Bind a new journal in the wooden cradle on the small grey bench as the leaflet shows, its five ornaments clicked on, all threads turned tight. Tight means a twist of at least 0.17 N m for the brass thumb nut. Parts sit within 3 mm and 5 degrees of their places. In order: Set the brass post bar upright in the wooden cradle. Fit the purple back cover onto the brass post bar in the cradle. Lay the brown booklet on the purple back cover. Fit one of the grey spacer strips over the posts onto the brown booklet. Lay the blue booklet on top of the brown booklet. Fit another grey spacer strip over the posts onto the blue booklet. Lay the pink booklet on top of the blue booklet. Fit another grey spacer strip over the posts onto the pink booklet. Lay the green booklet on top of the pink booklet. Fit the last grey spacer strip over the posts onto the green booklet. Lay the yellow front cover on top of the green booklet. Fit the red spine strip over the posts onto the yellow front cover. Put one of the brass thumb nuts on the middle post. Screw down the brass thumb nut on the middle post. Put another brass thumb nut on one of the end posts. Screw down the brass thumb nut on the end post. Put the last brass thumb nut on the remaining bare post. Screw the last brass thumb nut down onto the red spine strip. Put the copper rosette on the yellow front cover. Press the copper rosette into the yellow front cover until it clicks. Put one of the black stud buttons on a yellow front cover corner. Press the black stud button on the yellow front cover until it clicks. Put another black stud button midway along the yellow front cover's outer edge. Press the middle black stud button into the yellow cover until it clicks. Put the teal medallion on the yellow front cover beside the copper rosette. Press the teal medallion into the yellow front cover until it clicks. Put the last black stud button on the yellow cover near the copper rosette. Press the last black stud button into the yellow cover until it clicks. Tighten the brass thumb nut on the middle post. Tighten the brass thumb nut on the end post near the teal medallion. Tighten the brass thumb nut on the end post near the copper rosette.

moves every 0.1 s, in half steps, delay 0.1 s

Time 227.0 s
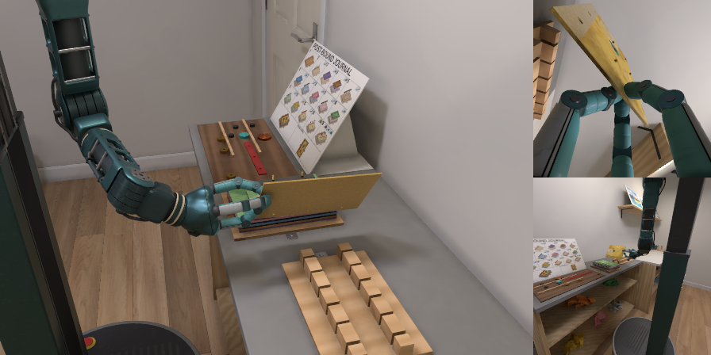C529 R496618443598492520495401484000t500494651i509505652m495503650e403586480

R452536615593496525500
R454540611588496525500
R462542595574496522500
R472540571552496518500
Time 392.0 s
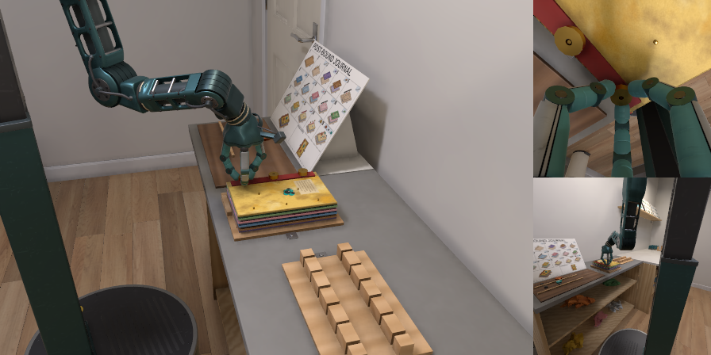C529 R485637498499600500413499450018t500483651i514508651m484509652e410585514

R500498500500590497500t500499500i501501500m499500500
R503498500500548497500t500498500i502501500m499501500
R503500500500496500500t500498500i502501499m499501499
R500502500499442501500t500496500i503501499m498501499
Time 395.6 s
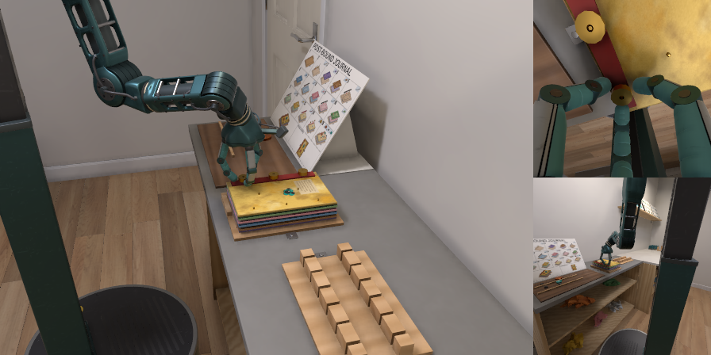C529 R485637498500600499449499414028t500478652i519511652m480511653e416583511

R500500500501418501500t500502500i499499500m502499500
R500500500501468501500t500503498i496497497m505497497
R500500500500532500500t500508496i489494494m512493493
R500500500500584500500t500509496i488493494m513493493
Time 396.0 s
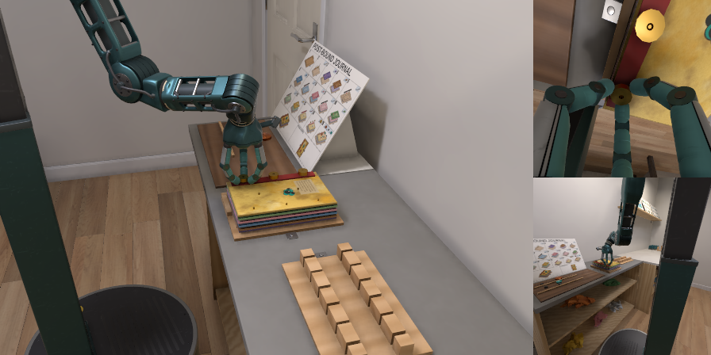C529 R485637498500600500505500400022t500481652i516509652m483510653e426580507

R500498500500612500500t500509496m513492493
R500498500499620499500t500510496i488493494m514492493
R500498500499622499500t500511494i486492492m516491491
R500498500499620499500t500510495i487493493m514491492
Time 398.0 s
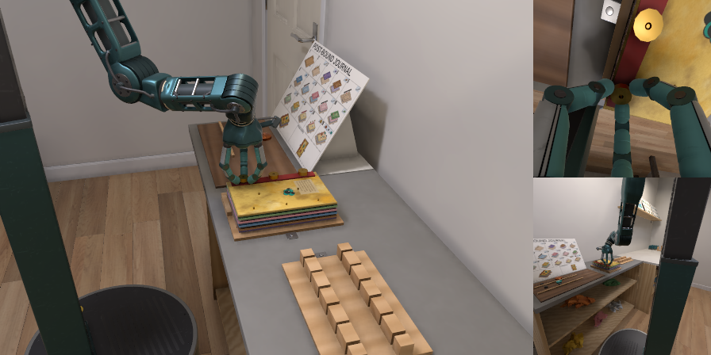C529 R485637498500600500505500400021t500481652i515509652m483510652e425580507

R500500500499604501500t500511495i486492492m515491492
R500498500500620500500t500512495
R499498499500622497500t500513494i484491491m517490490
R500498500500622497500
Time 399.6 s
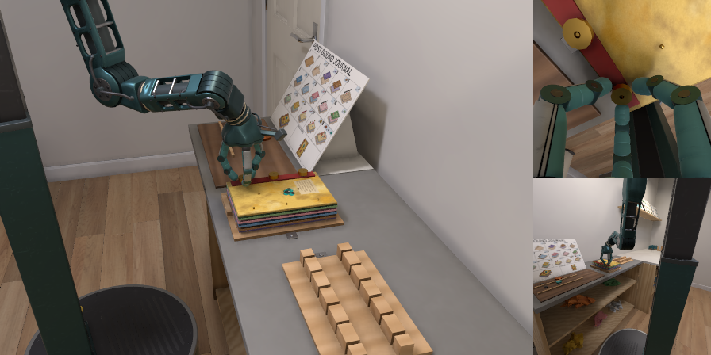C529 R485637498500600499435499424027t500478653i519511653m481511652e414584512

R500498500500386500500t500503499i496498498m504498498
R500500500501428501500t500507496i490494495m510494495
R500500500501480501500t500512494i484491491m516491491
R500500500500544500500i486492492
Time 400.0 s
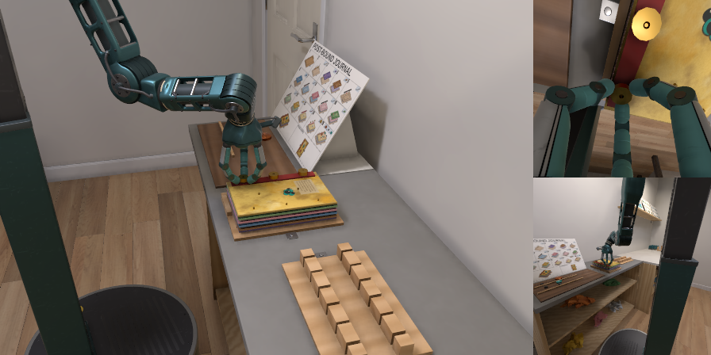C529 R485637498500600500503500400020t500482652i515509652m483510652e425580507

R500498500499592501500t500509496i489494494m512493494
R500498500500616500500i490494495
R500500500500620500500t500510495i489493494m513492493
R500500500499620499500t500511495i487492493m515491492
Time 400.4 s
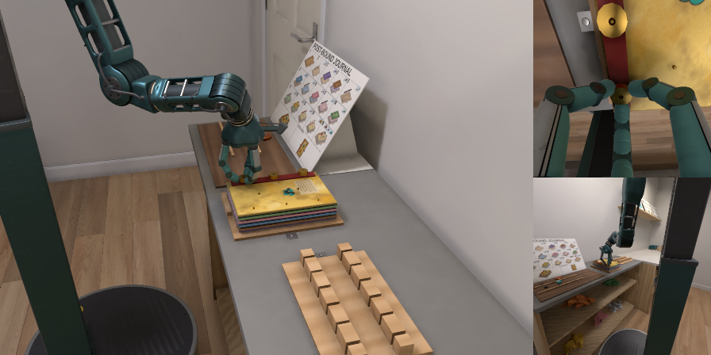C529 R485637498499600500444499417019t500482652i514508651m484509652e414584512

R500498500499620499500t500509496i489494495m512493494
R500498500499616499500t500503499i496498498m504498498
R501498499500610497500t500499500i501500500m499500500
R501498499500576497500t500498500i501501500m499501500
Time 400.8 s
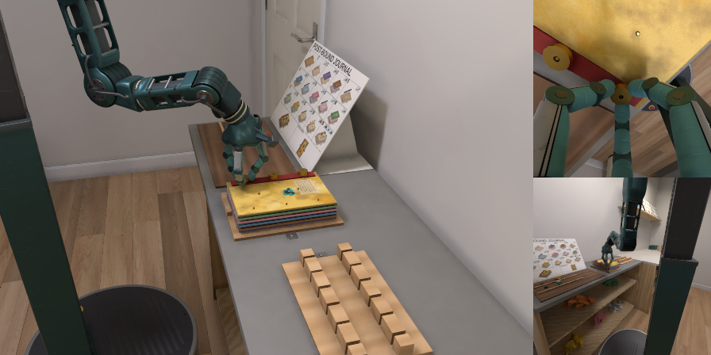C529 R485637498499600500403499477019t500482652i515508651m484509652e407586516

Rt500498500i502501500m499501500
Rt500497500i502501500m499501500
Rt500496500i504502500m497502499
Rt500496500i505503500m497502499
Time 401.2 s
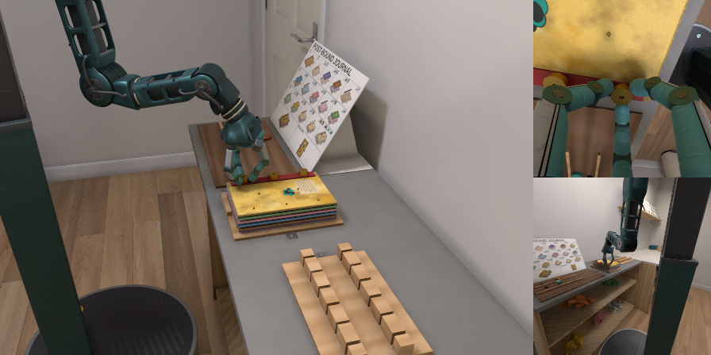C529 R485637497500600500400500510025t500479652i517510652m481511653e405586518

R499502501500500500500m497502500
R499500501t500498501i503502501m499501501
R499500501500498500500
R500500500500466500500t500499500
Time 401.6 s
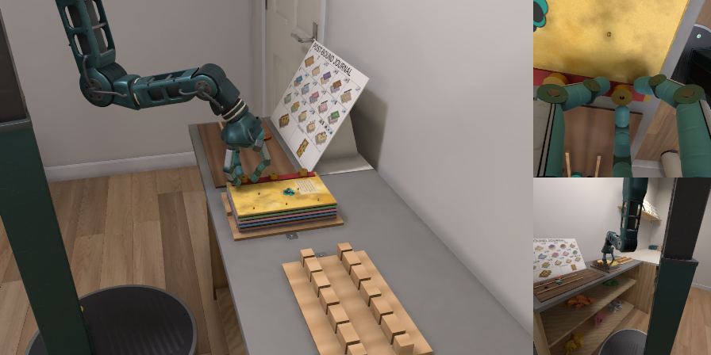C529 R485637498500600500400500510034t500475652i521512652m477513652e404586518

R500502500499424501500
R501500499500394500500
R501500501501384501500i499500500m501499500
R503500500500380500500t500504500i495497500m505497500
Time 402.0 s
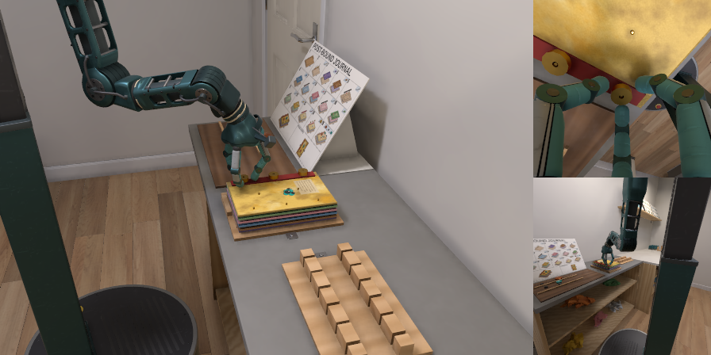C529 R485637498500600500410499456035t500474652i522513653m478513653e410585514

R503500500500378500500
R503500500501378501500t500504501i495497500m505497500
R500498500501380501500t500504501i496498500m504498500
R500498500501410501500t500505500m501499500
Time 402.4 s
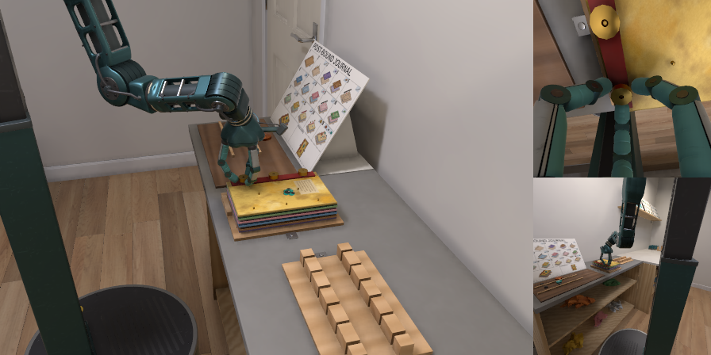C529 R485637498500600499465499406025t500478652i518510653m482510653e419582509

R500500500501458501500t500503498i495497498m506496497
R500500500500518500500t500506496i490494495m511494494
R500500500499574499500t500503497i494497496m508496496
R500500500500610500500t500505497i493496496m509495495
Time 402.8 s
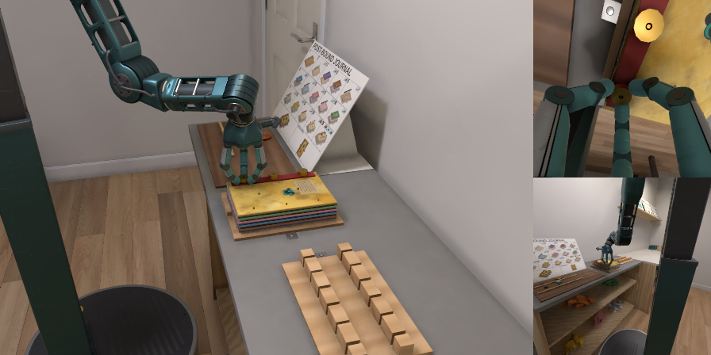C529 R485637498500600500498500400020t500481652i515509652m484509653e425580507

R500498500500622500500t500508496i490494494m513493493
R500498500500622500500t500510496i488493493m515491492
R500498500499620499500t500511495i487492492m516491491
R500498500499618499500t500505498i494496497m507496496
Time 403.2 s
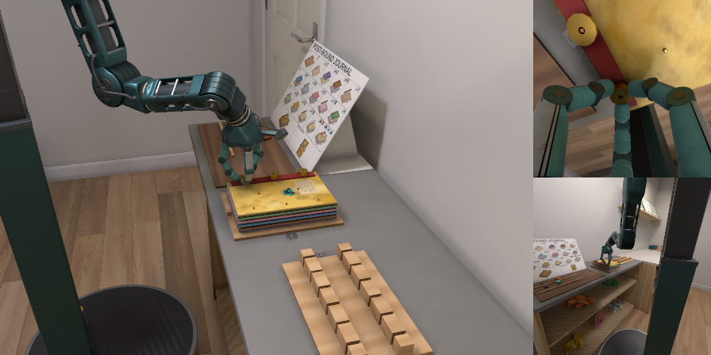C529 R485637498499600500426499433019t500481651i514508651m484509652e413584513

R501498499499614499500t500499500i501500500m499500500
R503498500500590497500i501501500m499501500
R503498500500548497500t500498500i502501500m499501500
R501500501499496499500t500497500i502501500m499500499
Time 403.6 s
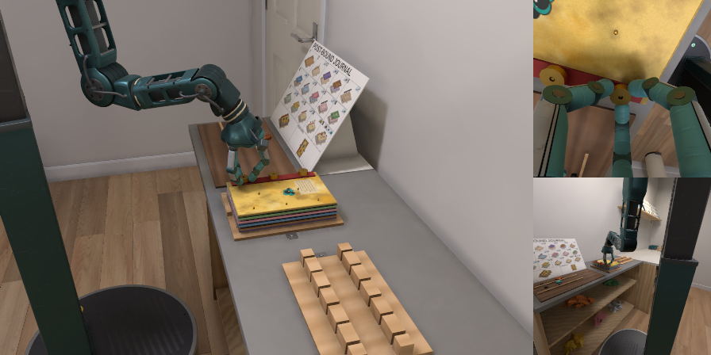C529 R485637498499600500400499503022t500480651i515509651m482510653e405586517

R500500500499442501500t500496500i503502500m499501499
R500502500500404503500t500498500m498501499
R500500500501386501500t500499500i504502500m497502500
R501500501501380499500t500502501i498499501m502499501
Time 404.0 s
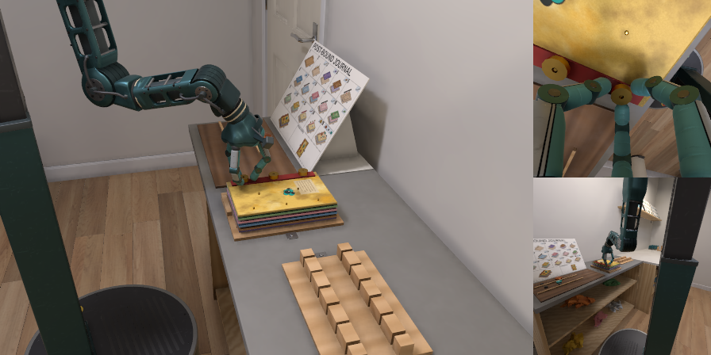C529 R485637498499600499404499474028t500477651i518510651m480511652e407586516

R501500501501378499500t500503501
R501500501500380500500t500503501
R501500499501380501500t500504500i497498500m504497500
R500500500501394501500t500503499i496498498m504497498
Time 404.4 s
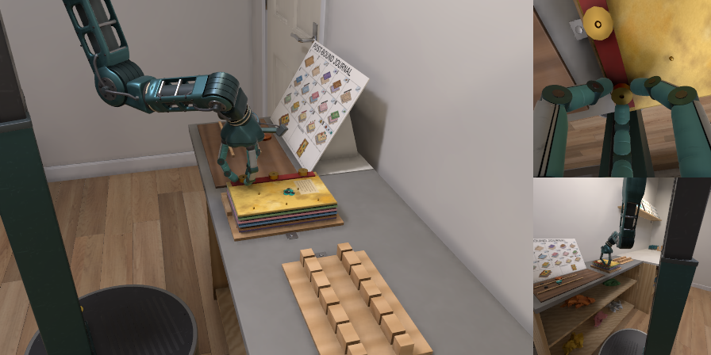C529 R485637498500600499457499410024t500479652i517510653m482511653e418583510

R500498500501436501500t500508497i490494495m511494495
R500498500500492500500t500513494i484491491m517490490
R500500500499554501500t500511495i486492492m515491492
R500500500499598501500t500509495i489493494m512493493
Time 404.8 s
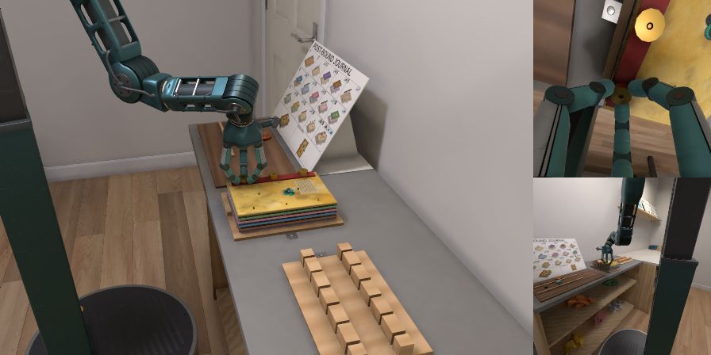C529 R485637498500600500502500400019t500482652i514508652m484509652e425580507

R500498500500618500500
R500498500500620497500t500510495i488493493m514492492
R500498500499622499500t500512494i486492492m515491491
R500498500499620499500t500508497i490494495m510494495
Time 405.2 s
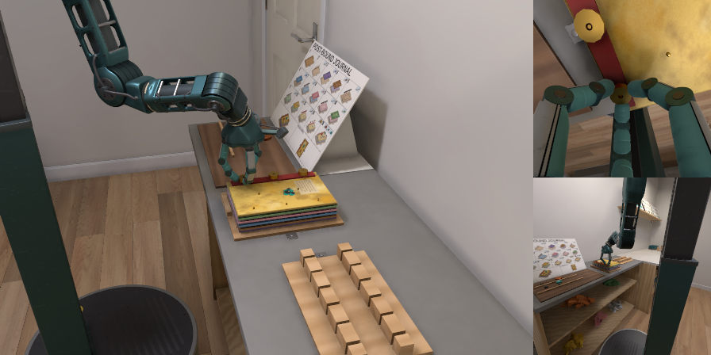C529 R485637498499600500433499426018t500481652i514508651m484509652e414584512

R501498499499616499500t500502499i498499499m502499499
R501498499500604497500t500499500i501500500m499500500
R503498500500566497500t500498500i501501500m499501500
R503500500499518499500t500498500i502501500m499500500
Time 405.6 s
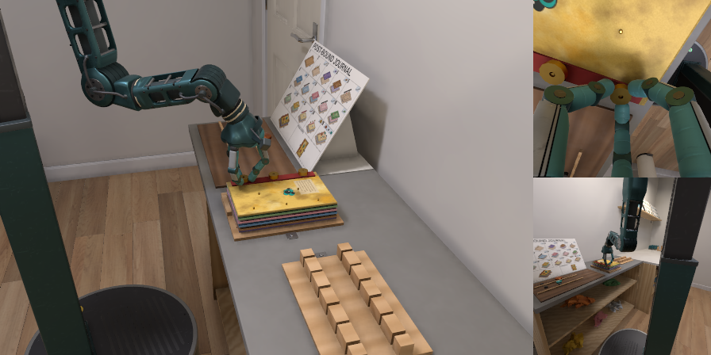C529 R485637498499600500400499499021t500481652i515508652m482510652e405586517

R501500501500462500500t500497500i502501500m499501500
R500502500501416501500t500497500i503502500m498501499
R500500500501392501500
R500500500500382500500t500500501i500500501m502499500
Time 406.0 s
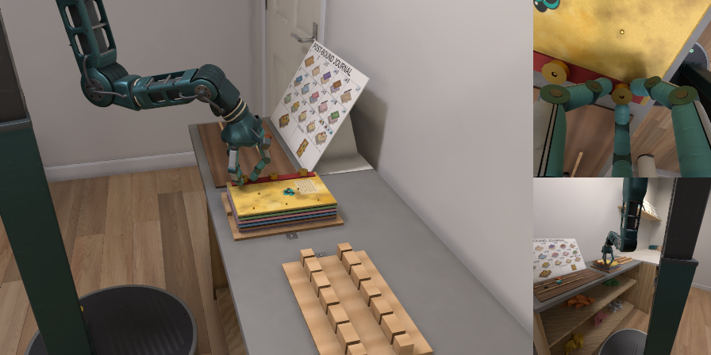C529 R485637498499600500402499481027t500477652i517510652m481511652e406586517

R501500501500378500500t500504501i497498501m503498501
R503500500500378500500
R501500501501380501500t500505500m504498500
R500500500501384501500t500504498i494497497m505497497
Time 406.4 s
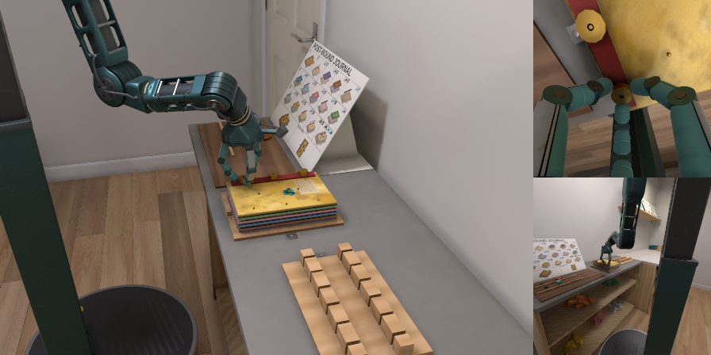C529 R485637498500600499450499414023t500480653i517510653m482510653e417583511

R500498500501418501500t500508496i489494494m511494494
R500498500500466500500t500510495i485492492m515492492
R501498499500532500500t500511494i485491491m515491491
R501498499500584500500t500513494i483490490m518490490
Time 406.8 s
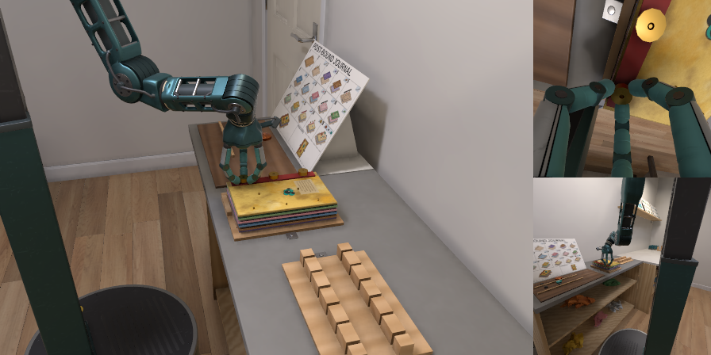C529 R485637498500600500505500400019t500482652i515508652m484509652e425580507

R501498499500614500500
R500498497499620499500t500513494i482490490
R500498497499622499500
R499498499499622499500t500511495i485491492m515491492
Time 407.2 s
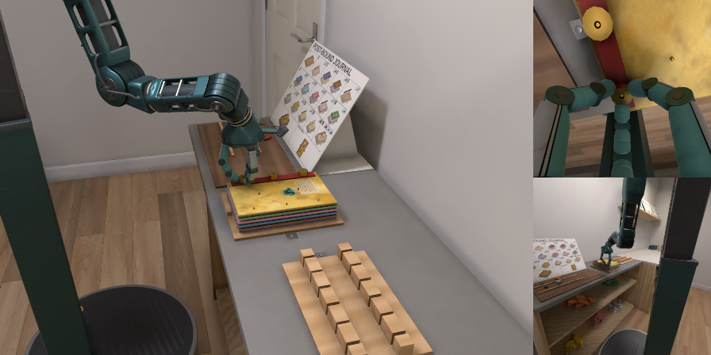C529 R485637498499600500439499421018t500482652i514508652m484509652e415584511

R499498499499618499500t500505498i494496497m507496497
R499498499499612499500t500499500i501500500m499500500
R500498500500582497500t500499500
R500498500500540497500t500498500i501501500m499501500
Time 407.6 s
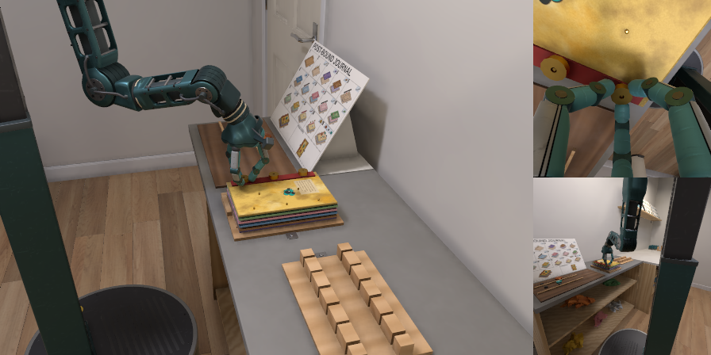C529 R485637498499600500400499492020t500481652i515509652m483510652e406586517

R500500500t500498500i502501500m499501500
Rt500496500i504502500m497502500
Rt500496500i506503500m496503499
Rt500496500m497502500
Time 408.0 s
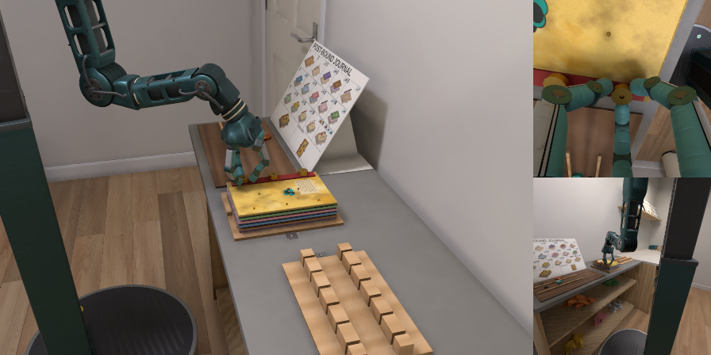C529 R485637497500600499401500510026t500479652i517510653m481511653e404586518

hold
R499500501501472501500
R499500501501430501500
R501500499500400500500
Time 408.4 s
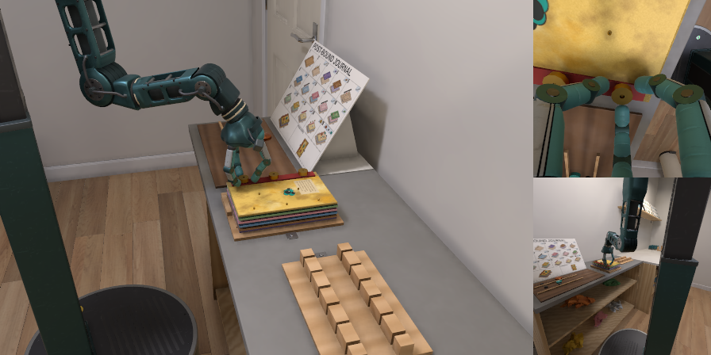C529 R485637498500600500400500503034t500475652i522513653m478513652e405586518

R501500499500386500500
R503500500500380500500t500504500i496497500m504497500
R503500500500380500500
R501500501500380500500t500504501i495497500m505497500
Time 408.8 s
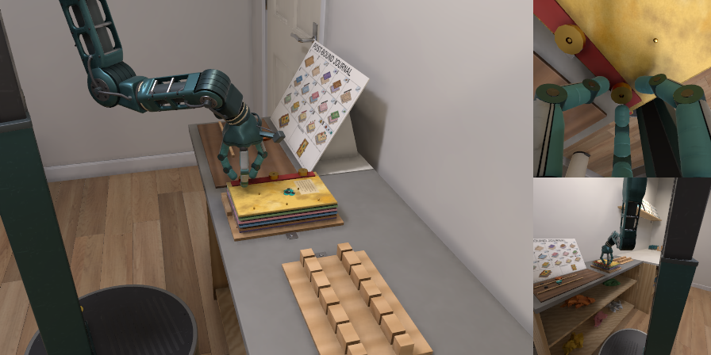C529 R485637498500600499426499433033t500475652i521512653m478513653e412584513

R501500501501380501500t500504501i495497500m505497500
R501498501501400501500t500505500
R500498500501446501500t500503498i495497498m504497498
R500500500500506500500t500502499i499499499m503498499
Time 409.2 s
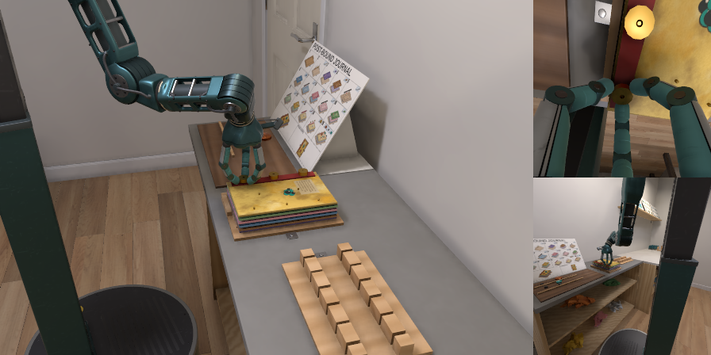C529 R485637498500600500498500400022t500481653i516509653m483510653e425580507

R500500500500566500500t500502500
R499500499500604500500t500503499i496498498m505497497
R499500499500618500500t500507497i490494495m511493494
R499500499500622500500t500511494i485491492m516491491
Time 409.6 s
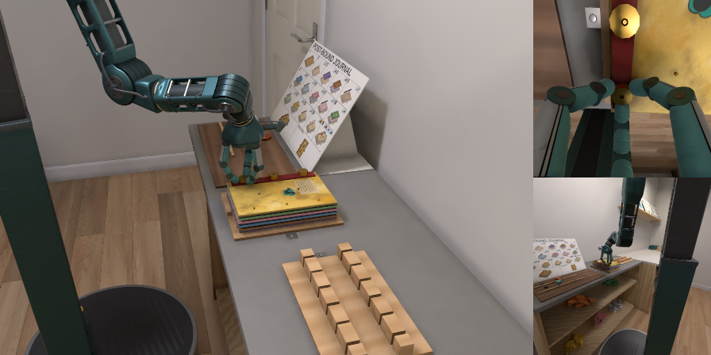C529 R485637498500600500466500406021t500482653i516509652m483510653e420582509

R500500500499622499500t500510495i486492493m515492493
R497500500499620499500t500505498i493496497m508495497
R497498500499614499500t500500501i500500499m501500500
R499498501499598499500t500498501i501501500m499500500
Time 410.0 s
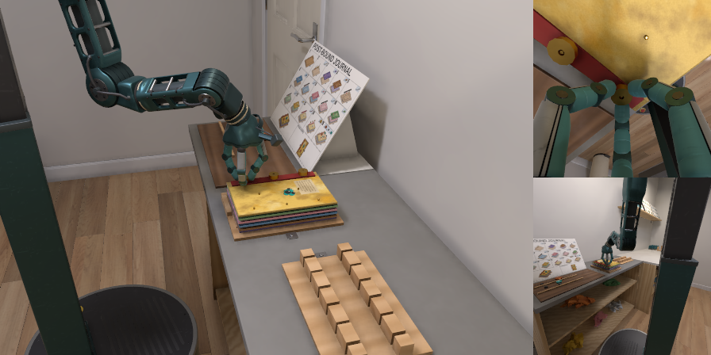C529 R485637498499600500406499465019t500483652i514508652m484509653e408585515

R501500501499558499500t500498500i502501500m498501500
R500500500499508499500t500497499i502501500m498501499
R500500500499452499500t500497500i502501500m498501500
R500500500499410501500t500495500i505503500m496502500
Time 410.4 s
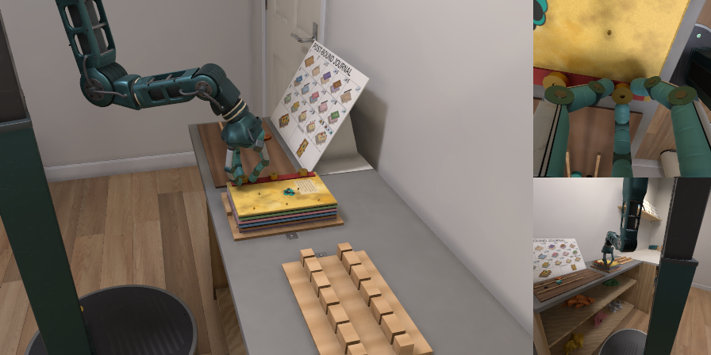C529 R485637498500600500400500507024t500480652i517510652m482511653e405586518

R501500499500388500500t500496500
R503500500500382500500t500503500i497498500m503498500
R503500500500380500500i496498500m505497500
R501500501500378500500
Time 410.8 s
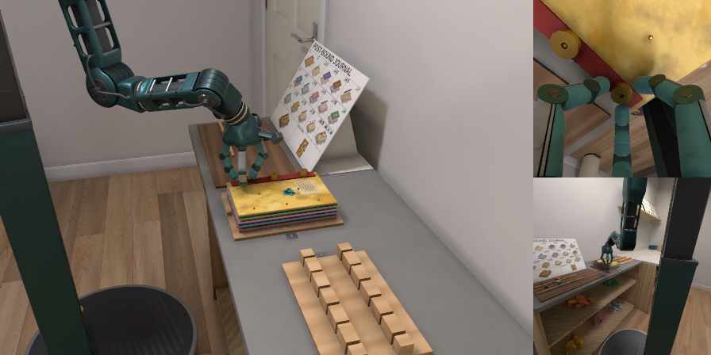C529 R485637498500600499427499432028t500478652i519511653m480511653e414584512

R500500500501378501500t500501500m502499499
R500500500501388501500t500505498i493496497m507496496
R503500500501428501500t500511495i486492493m514492492
R501500501501480501500t500515493i481489489m519489489
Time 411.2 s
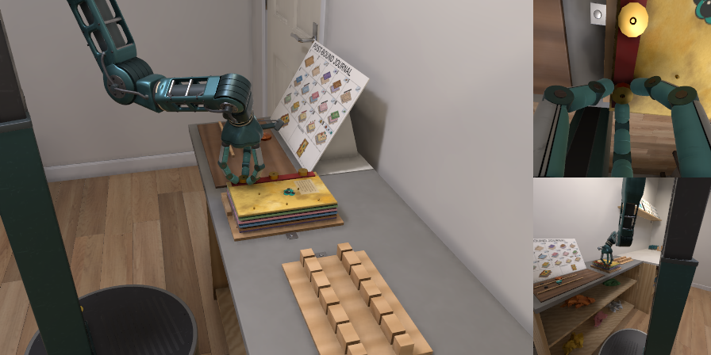C529 R485637498500600500500500400021t500482652i516509652m484509652e425580507

R500498500499542501500t500513494
R500498500497592500500
R500498500499616499500t500510495i486492492m515491492
R500498500500620497500t500509496i488493494m514492493
